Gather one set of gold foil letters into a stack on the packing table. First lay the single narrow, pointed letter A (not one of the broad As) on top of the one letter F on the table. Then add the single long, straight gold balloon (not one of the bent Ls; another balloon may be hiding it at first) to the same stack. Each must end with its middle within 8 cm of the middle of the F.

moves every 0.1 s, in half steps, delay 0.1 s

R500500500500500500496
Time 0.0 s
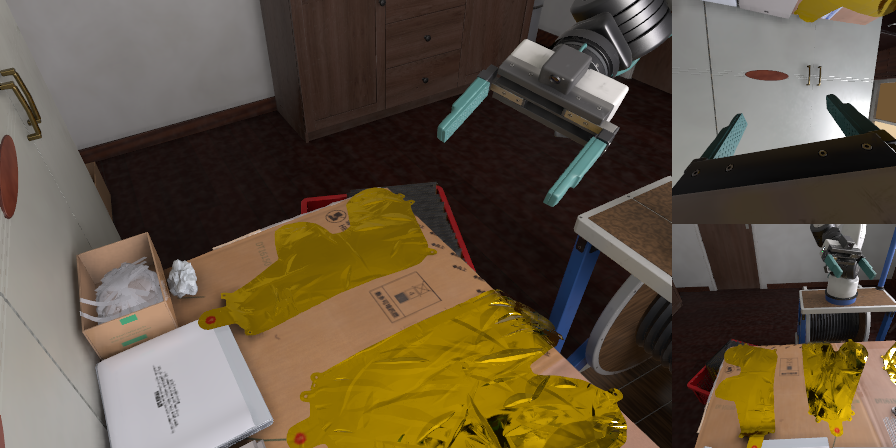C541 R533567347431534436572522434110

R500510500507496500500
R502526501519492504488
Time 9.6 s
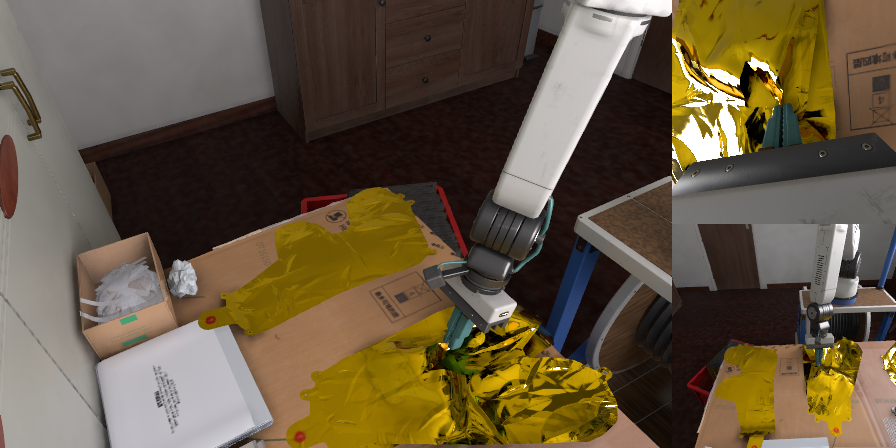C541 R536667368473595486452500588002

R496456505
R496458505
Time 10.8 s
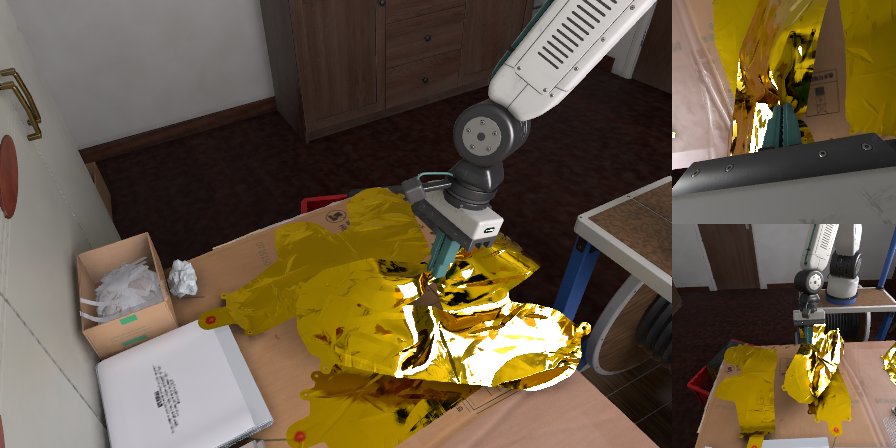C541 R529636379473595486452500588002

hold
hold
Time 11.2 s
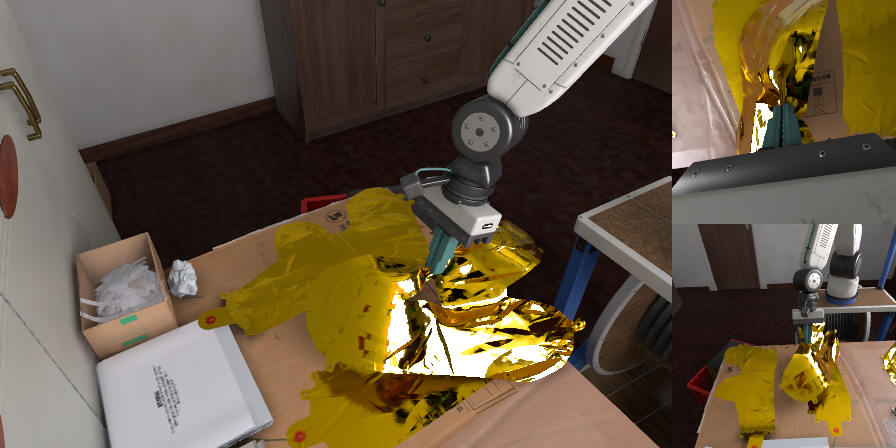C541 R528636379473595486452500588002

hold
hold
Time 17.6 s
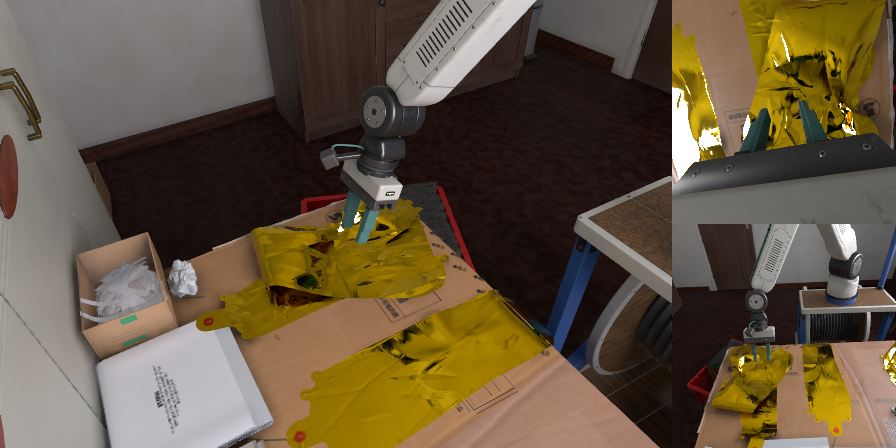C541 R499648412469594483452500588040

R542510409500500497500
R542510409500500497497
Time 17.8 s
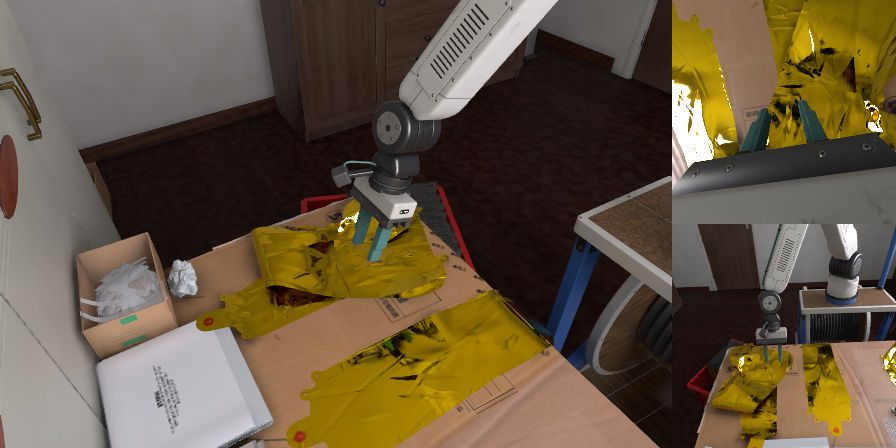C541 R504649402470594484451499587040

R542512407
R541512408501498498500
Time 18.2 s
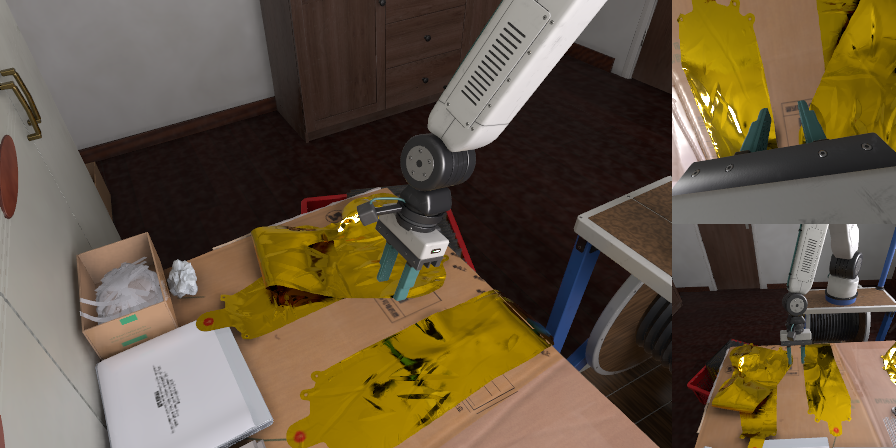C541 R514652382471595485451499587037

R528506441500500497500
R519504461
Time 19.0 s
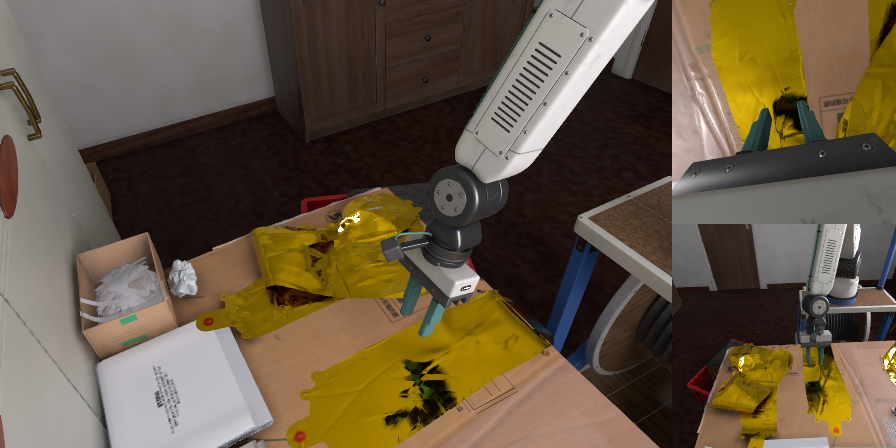C541 R521654367473595485451500587037

R517542470
R513548475
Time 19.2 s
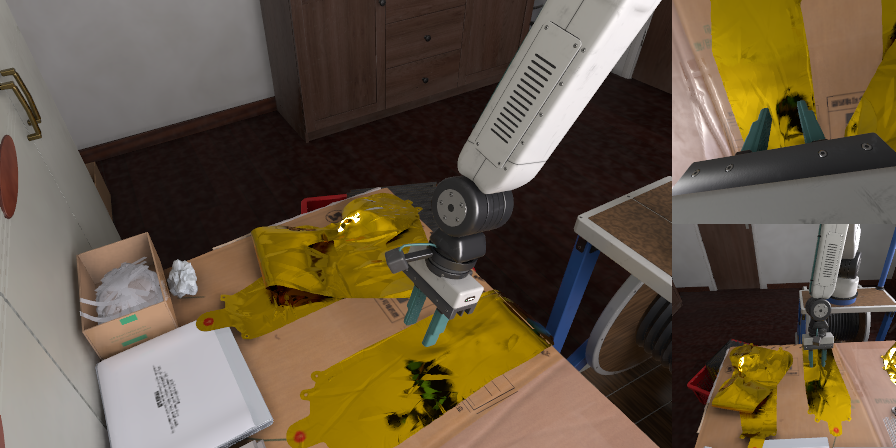C541 R522658365473595485451500587037

R507544488
R504534495
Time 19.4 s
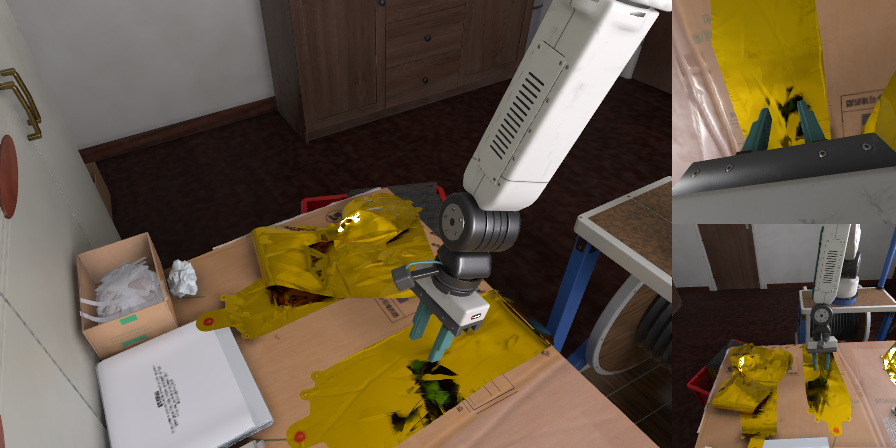C541 R524663362473595485451500587037

R501526498
R500520500
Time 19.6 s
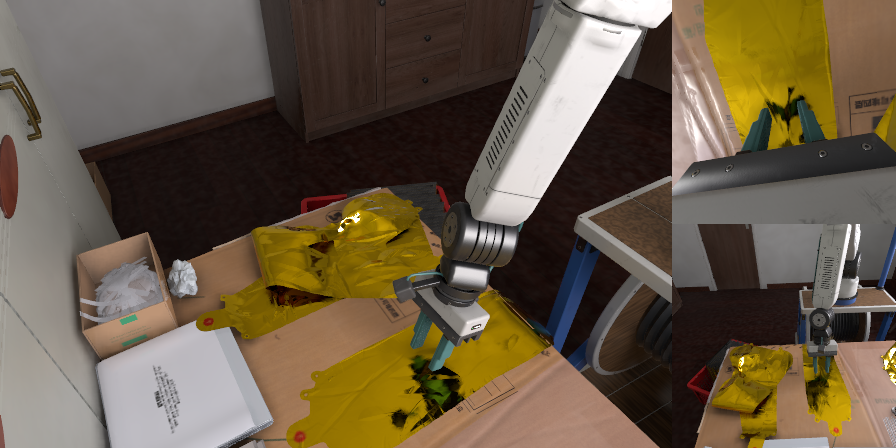C541 R524667361473595485451500587037

R500514500
R500506500
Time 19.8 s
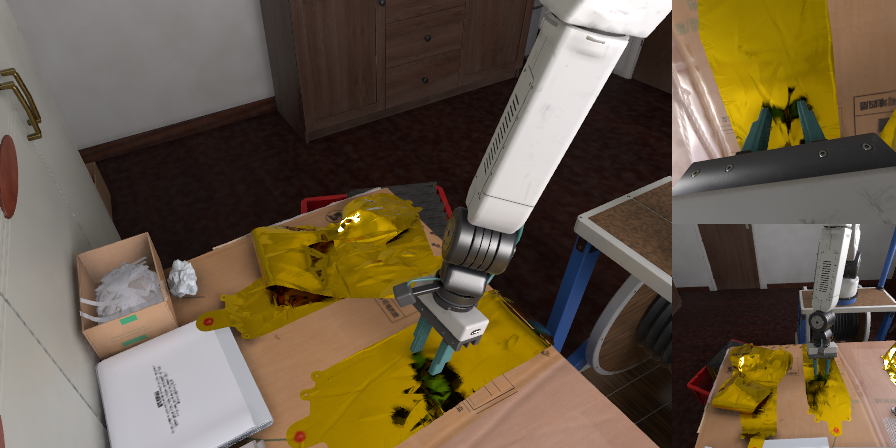C541 R524669361473595485451500587037

R500506500501500498496
hold
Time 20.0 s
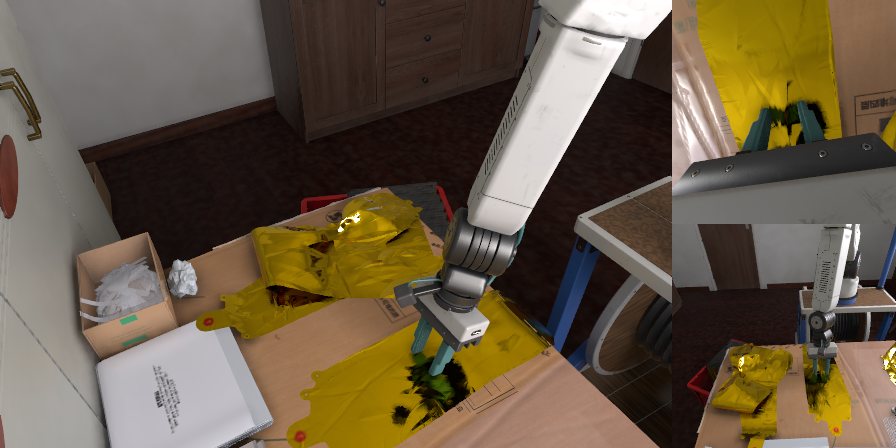C541 R524669361472595485451500587037

R498506499500500500500
hold
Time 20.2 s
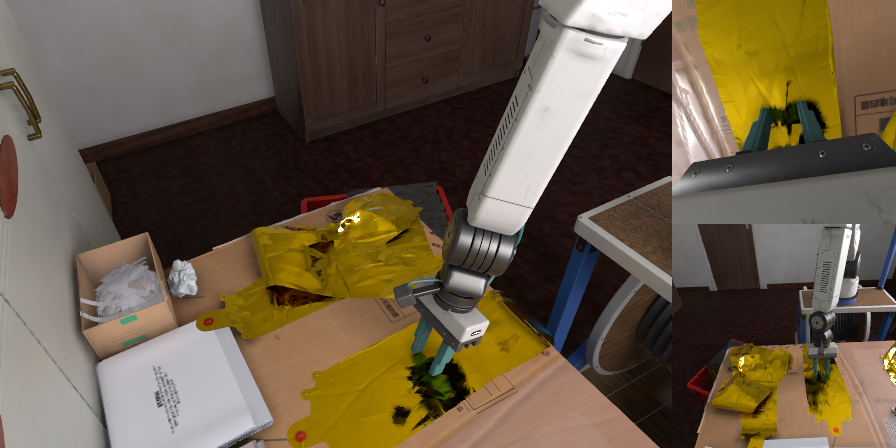C541 R525669361473595485451500587037

hold
R497506500500500500496
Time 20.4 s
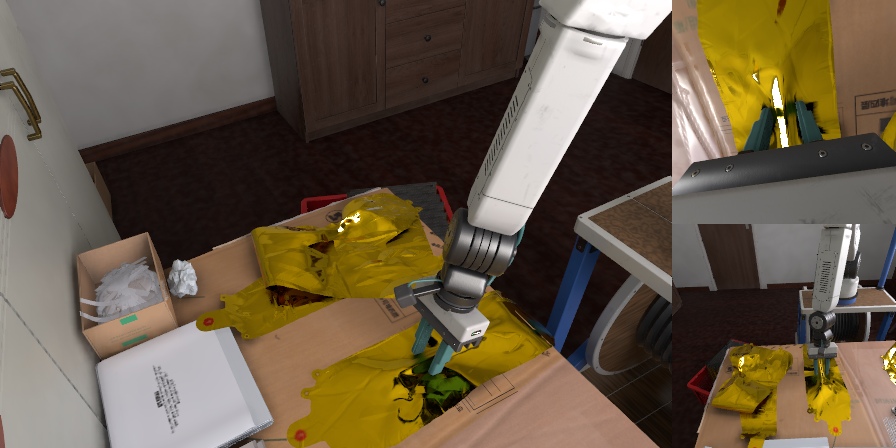C541 R525669361473595485451500587033

hold
R497506500500500500496
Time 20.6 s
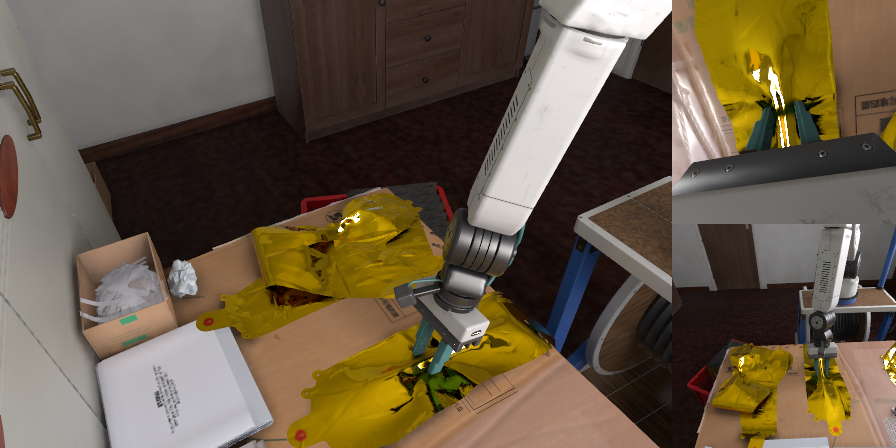C541 R525669361473595485451500587030

hold
R499506502500500500496
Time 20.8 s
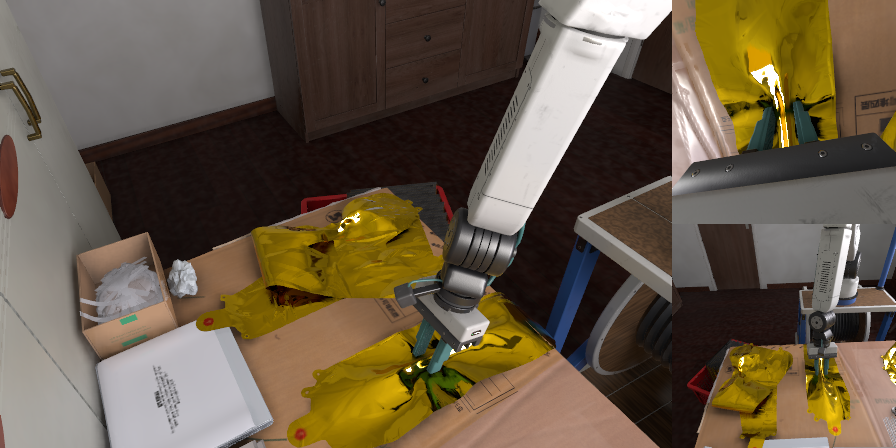C541 R525669361472595485451500587026

hold
R498506499501500498496
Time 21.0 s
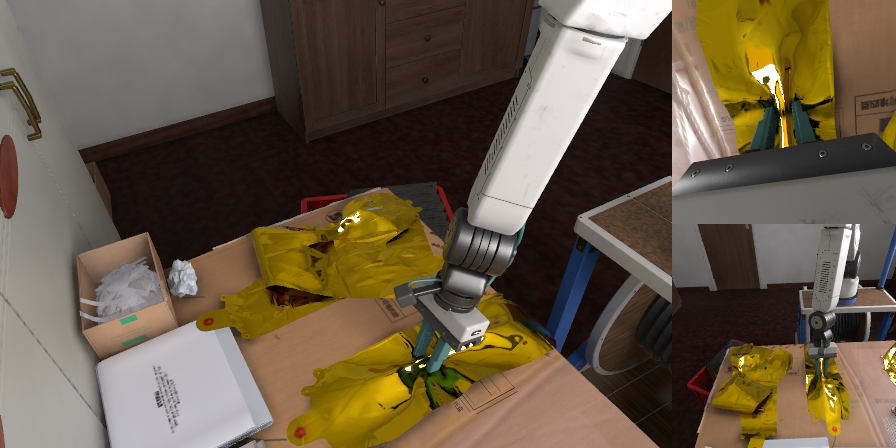C541 R525669361472595485451500587023

hold
R498506499500500500496
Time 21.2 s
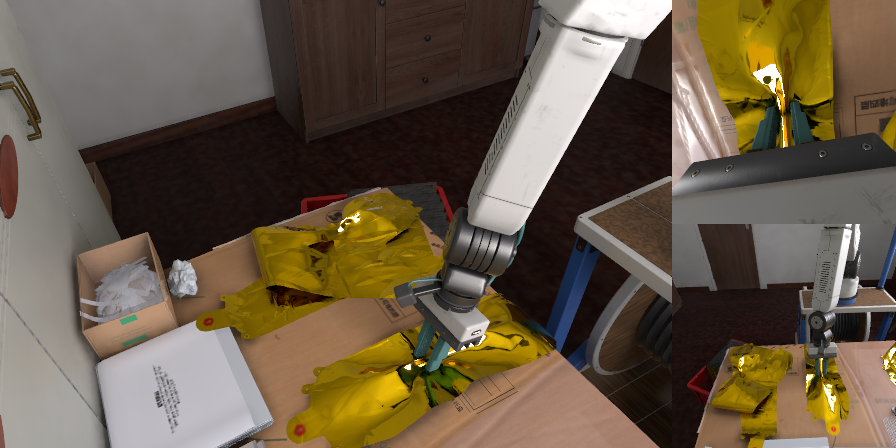C541 R525669361473595485451500587020

hold
R499506502500500500496
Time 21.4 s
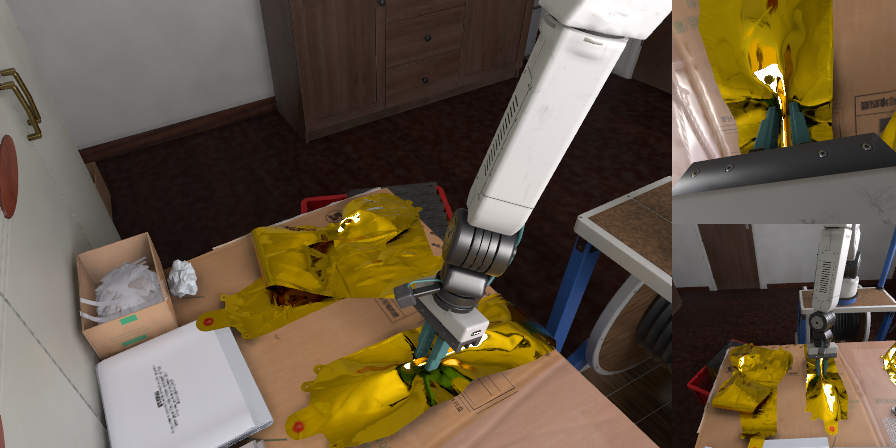C541 R525669361473595485451500587016

hold
R500506500500500500497
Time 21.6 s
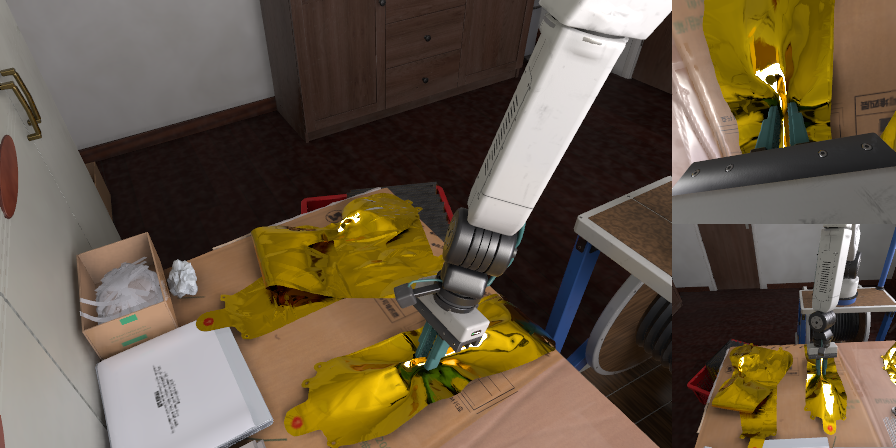C541 R525669361472595485451500587013

hold
R497506500501500498497
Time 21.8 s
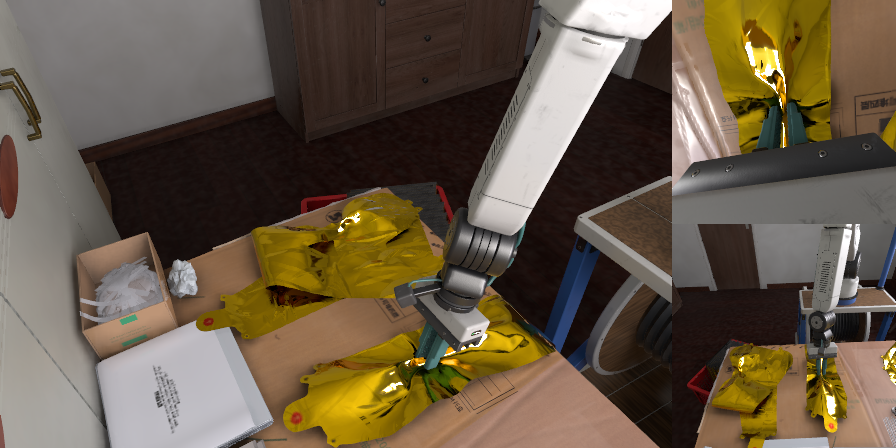C541 R525669361472595485451500587011

hold
R500506500500500500497
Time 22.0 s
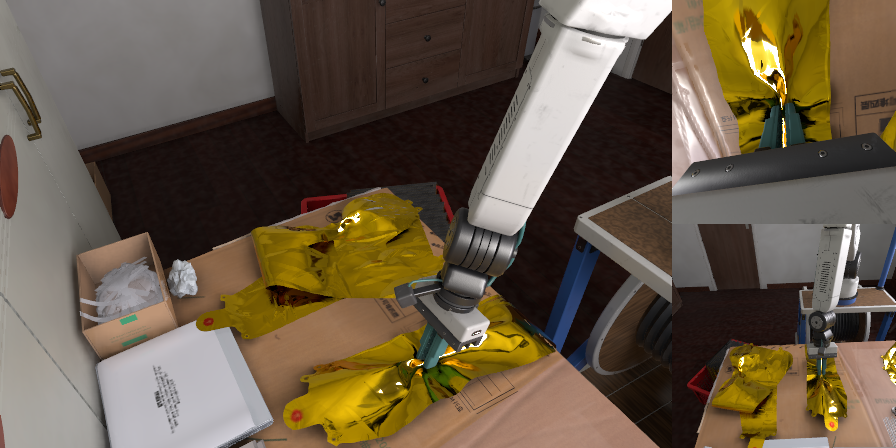C541 R525669361473595485451500587007

hold
hold
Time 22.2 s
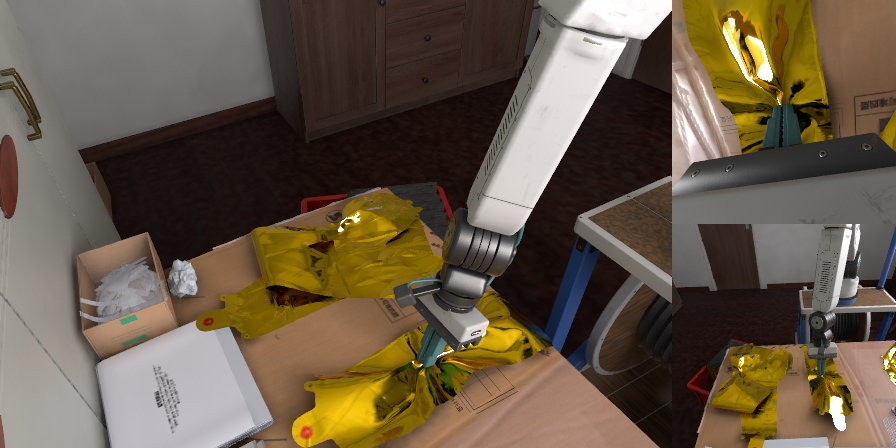C541 R524669361472595485451500587002

hold
hold
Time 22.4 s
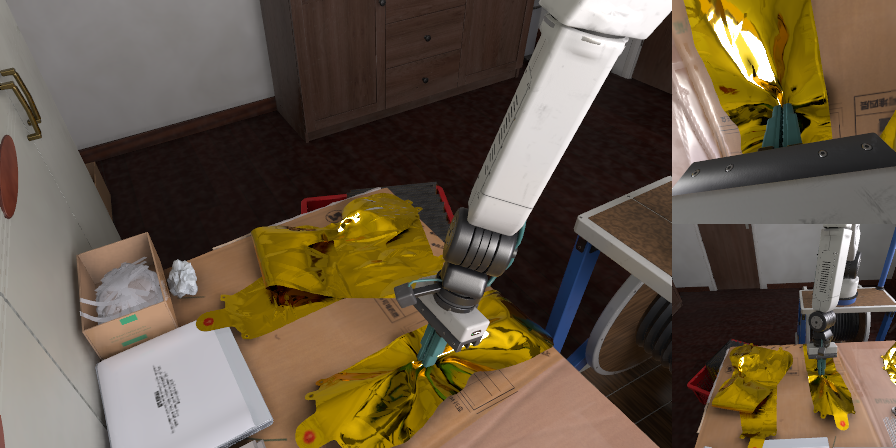C541 R524669361472595485451499587002

hold
hold
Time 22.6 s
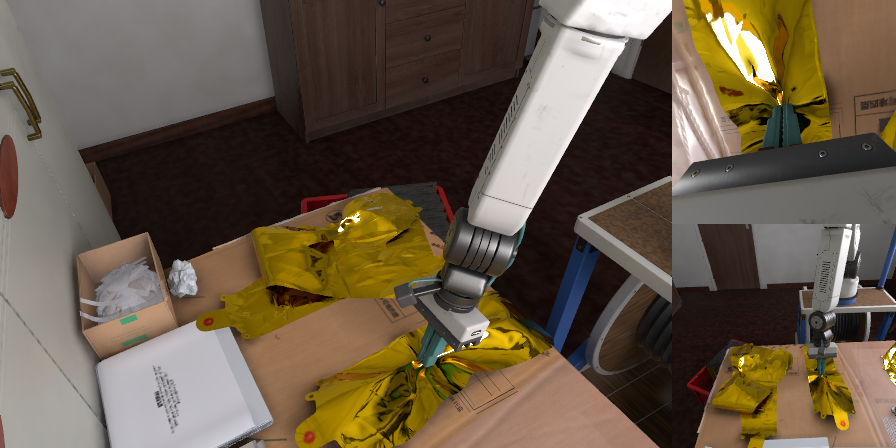C541 R524669361472595485451499587002

R500490500
R500472500
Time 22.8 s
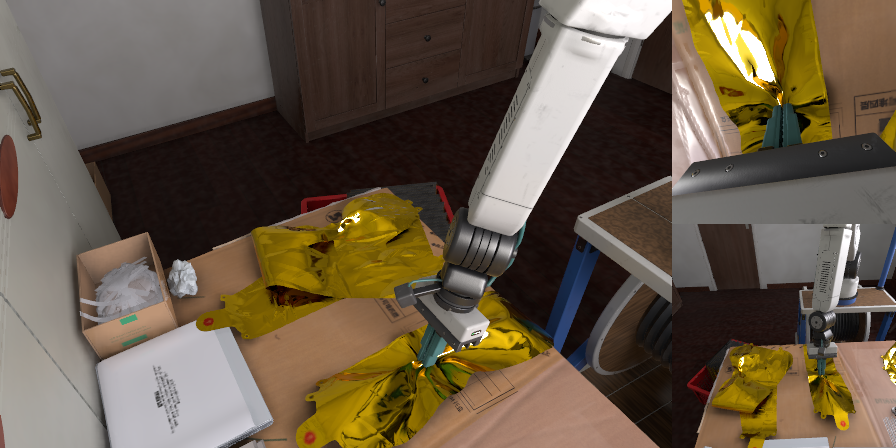C541 R525669361472595485451500587002

R497456500
R498450503
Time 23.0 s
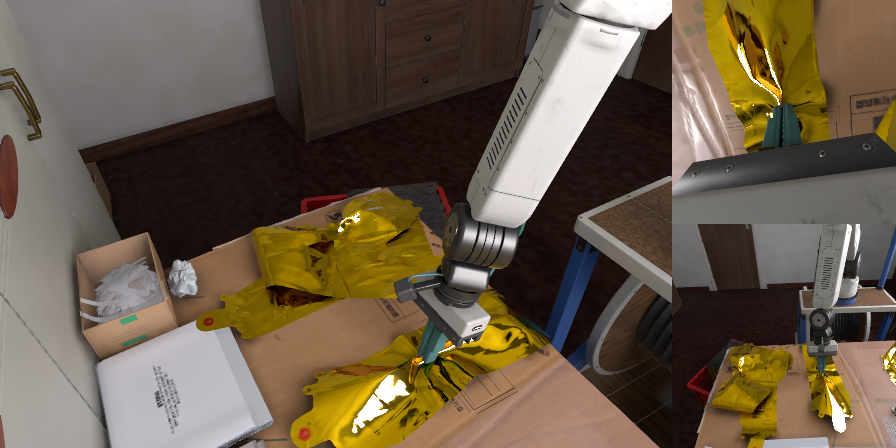C541 R524665361473595485451500587002

R497444508
R496436509
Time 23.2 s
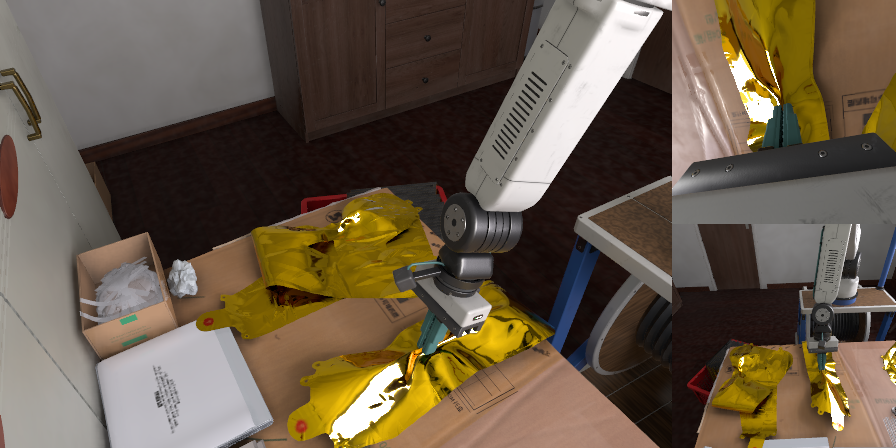C541 R524660362472595485451500587002

R492428514
R486420522
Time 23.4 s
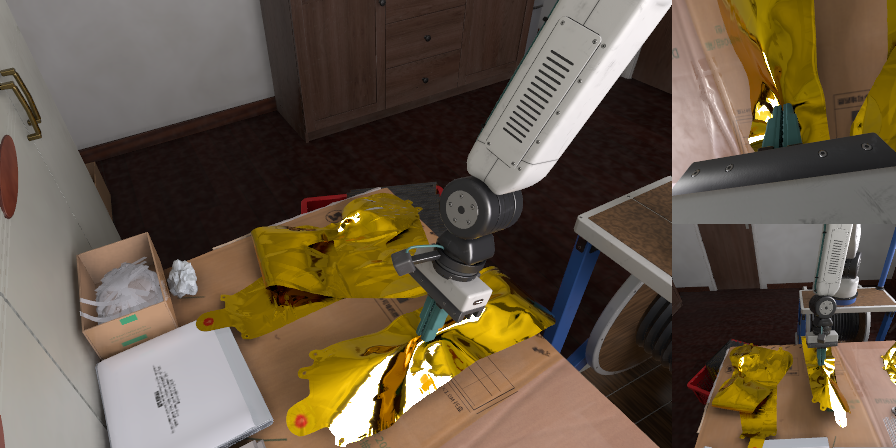C541 R523652363472595485451500587002

R484422528
R483430530
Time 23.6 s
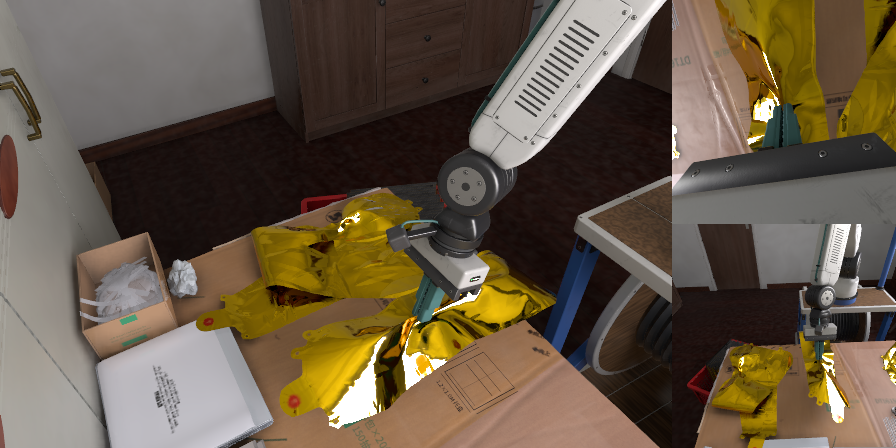C541 R522643365472595485451500587002

R484448525
R490468517
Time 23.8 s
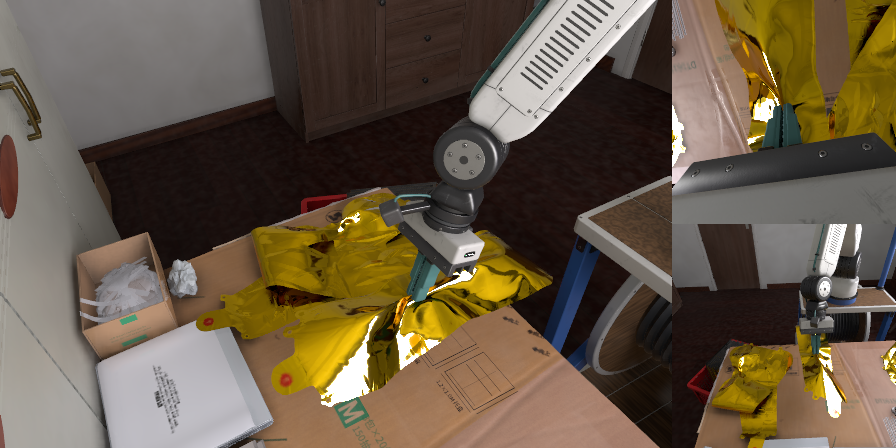C541 R519635369472595485451500587002

R494486508
R498496503
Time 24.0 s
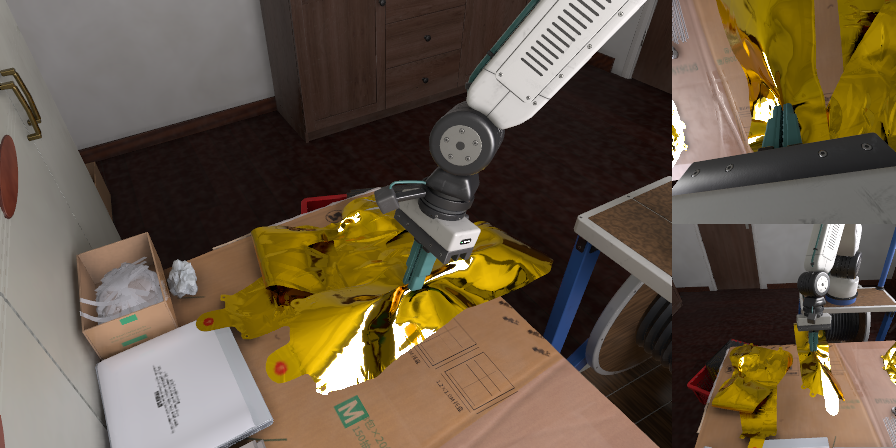C541 R519633370472595485451500587002

hold
hold
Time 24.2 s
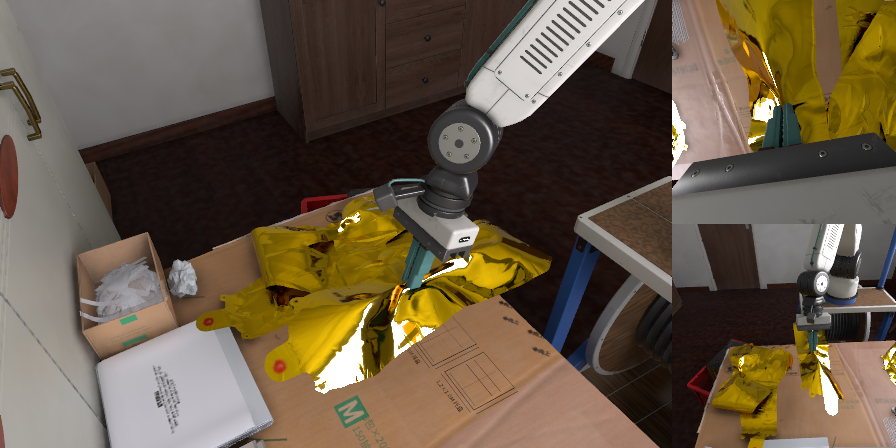C541 R519633370472595485451500587002

hold
hold
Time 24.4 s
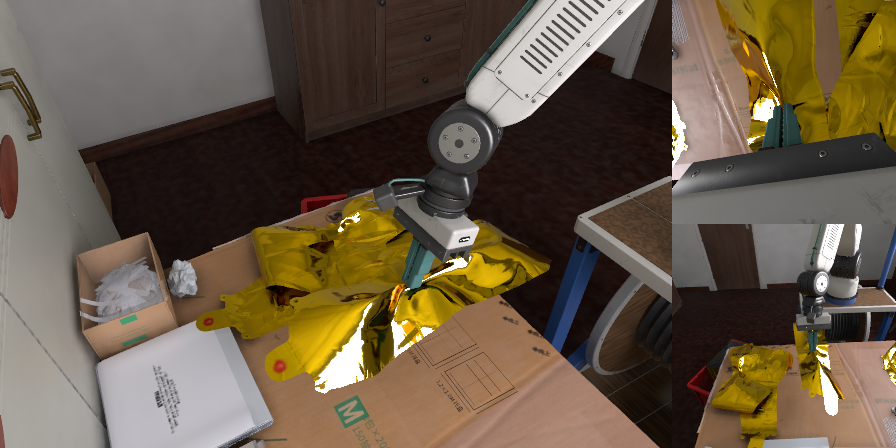C541 R519633370472595485451500587002

hold
hold
hold
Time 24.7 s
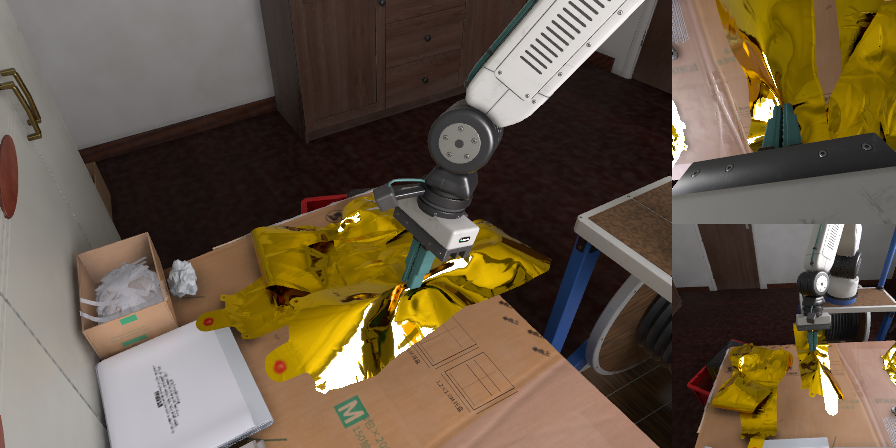C541 R519633370472595485451500587002

hold
R488500516
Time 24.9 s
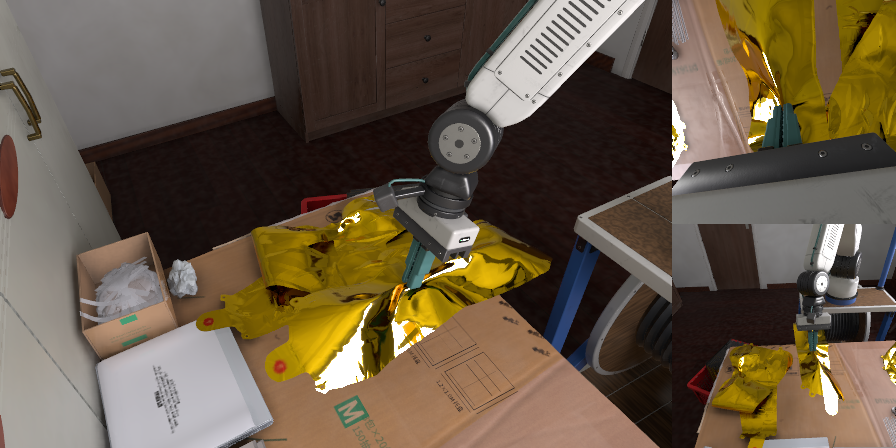C541 R519633370472595485451500587002

R477500535499502502500
R463502557
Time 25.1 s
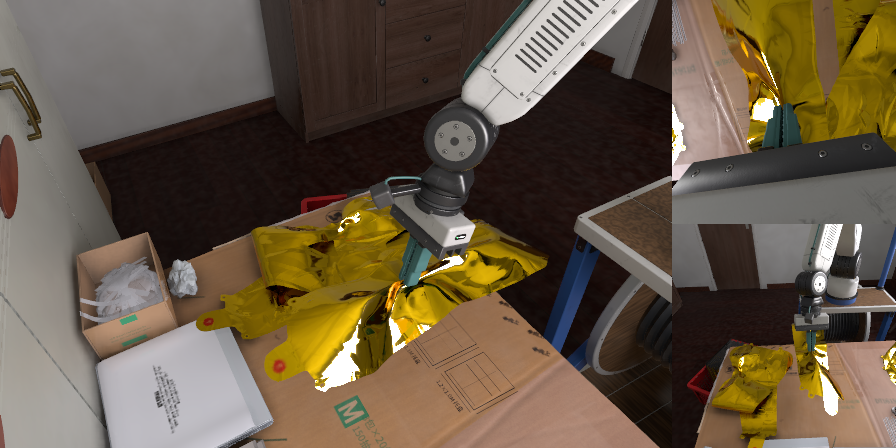C541 R517633373472595485451500587002

R451502573
R447504582499502502500
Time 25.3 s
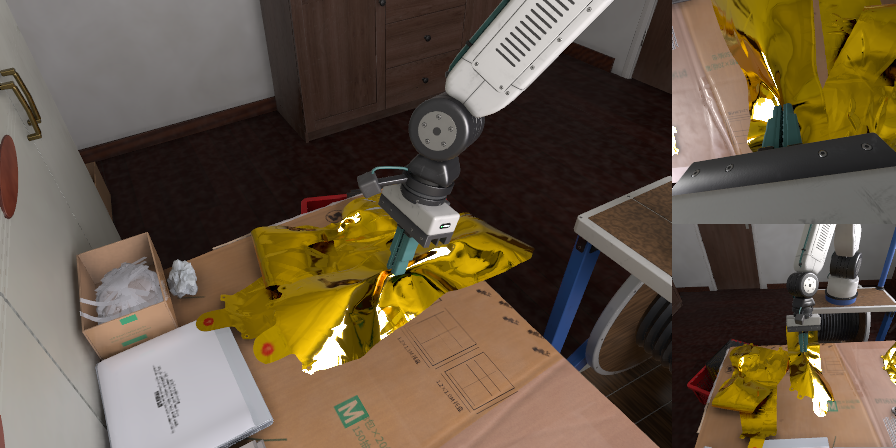C541 R512633380472595484452500587002

R444504586
R443504587500502503500
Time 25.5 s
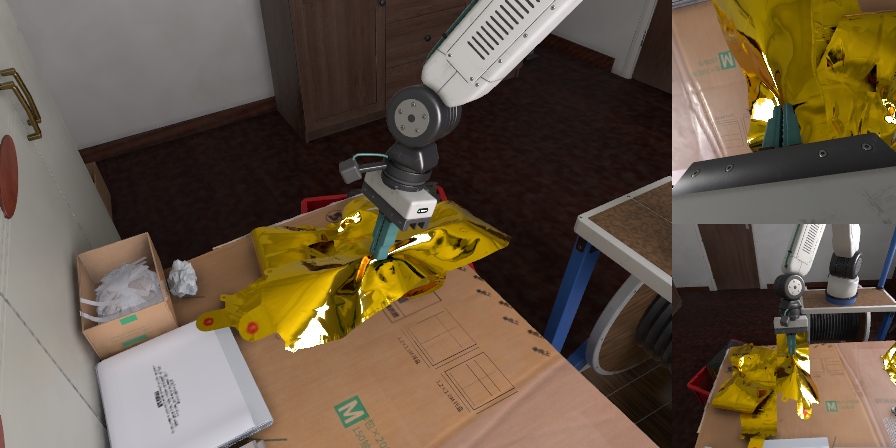C541 R506634389471594484452500588002

R444504586500502503500
R444504586
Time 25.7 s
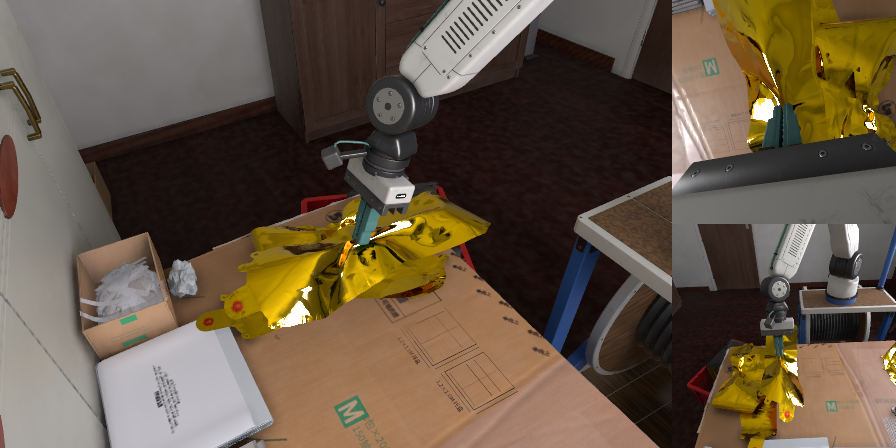C541 R500634398470594484452500588002

R444508586499502502500
R450522578
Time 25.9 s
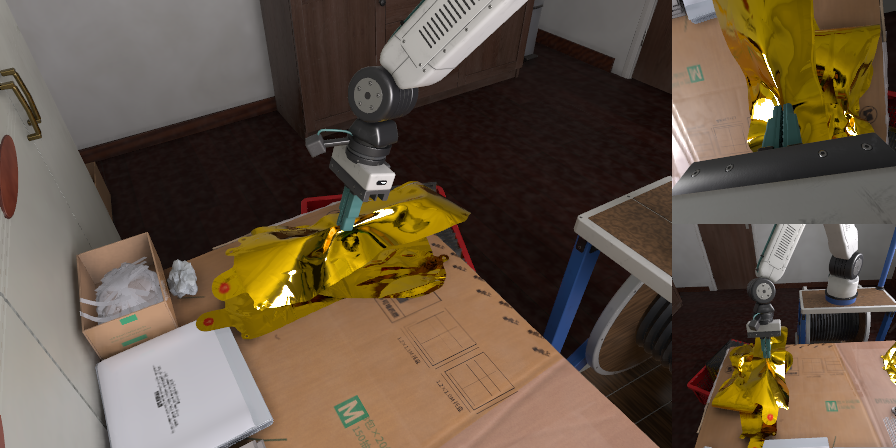C541 R493635407470594484453500588002

R457540568500502503500
R472560549
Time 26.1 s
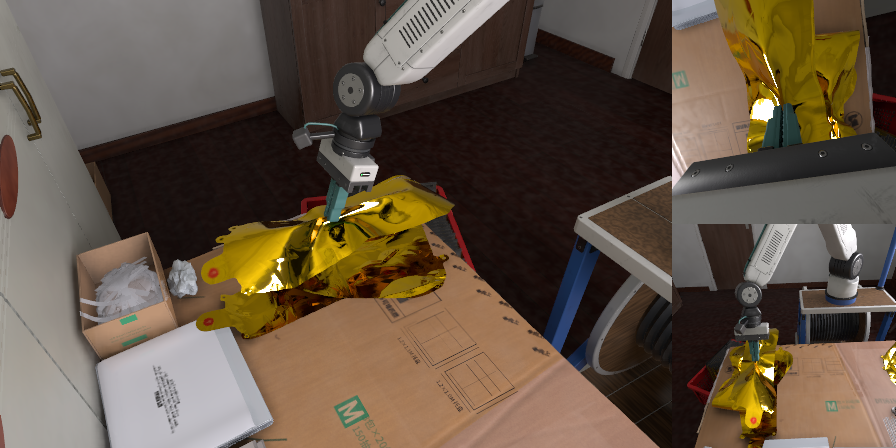C541 R488638416469594483453500588002

R486572532
R497580515
